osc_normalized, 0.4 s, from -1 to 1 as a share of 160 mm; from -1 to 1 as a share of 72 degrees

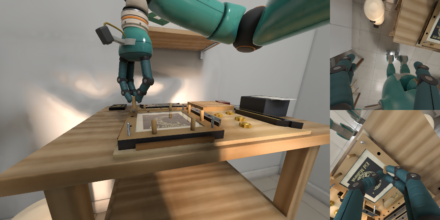R 473 -71 897, 3 4 -100, 82 58 5, 0, tips 0 -9 145, 12 10 147, -12 6 145. L 359 192 1070, 0 0 -100, 0 -100 0, 126, tips 0 75 145, 12 -74 147, -12 -74 147. Base. Camera 178 -34 926, 91 -36 -22, -37 -93 0

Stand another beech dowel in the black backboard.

[-0.156, 0.091, -0.130, 0.008, 0.002, 0.000, 0.99, 0.000, 0.000, 0.000, 0.000, 0.000, 0.000, 0.000, 0.000, 0.000, 0.000, 0.000, 0.000, 0.000, 0.000, 0.000, -1.00, 0.000, 0.000, 0.000, 0.000, 0.000, 0.000, 0.000, 0.000, 0.000, 0.000, 0.000, 0.000]
